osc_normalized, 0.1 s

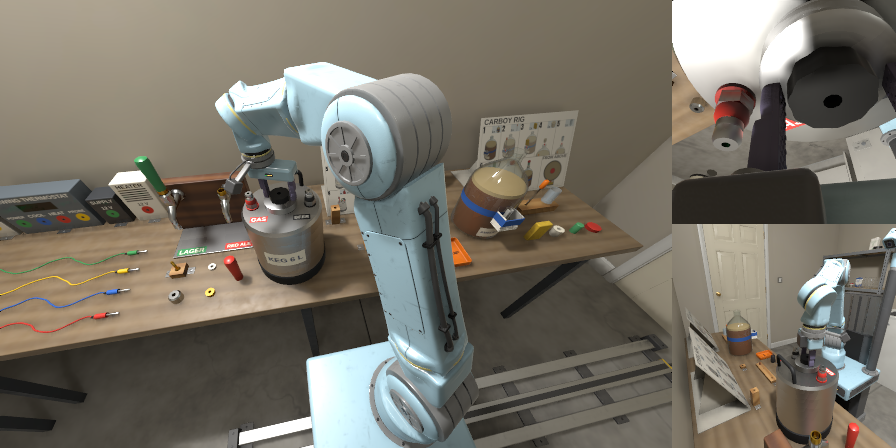R 495 247 262, 0 -2 -100, -36 -93 2, 57. Camera 18 170 633, 67 -13 -73, -19 -98 0

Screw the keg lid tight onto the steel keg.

[-0.036, 0.001, -0.001, -0.005, 0.000, 0.338, -0.58]
